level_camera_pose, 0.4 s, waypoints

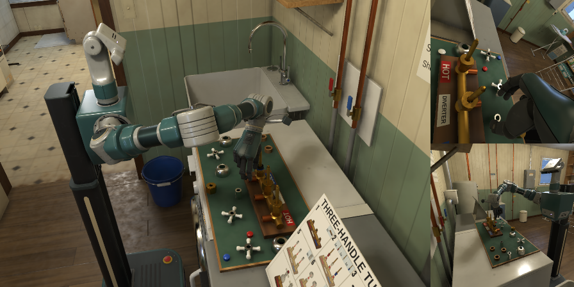R 72 765 977, 0 100 1, -47 1 -88, 47, tips 15 15 124, 24 78 125, 7 77 125, -10 40 66, -21 40 59. Base. Camera 903, -4 55 83, 100 6 0
R518691494500600501453501412047t500500500i500500500m500500500r500500500l500500500 B500500500

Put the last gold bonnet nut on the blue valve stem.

R495703504499600500502500400047t501499500i500499500m500499500l500500499
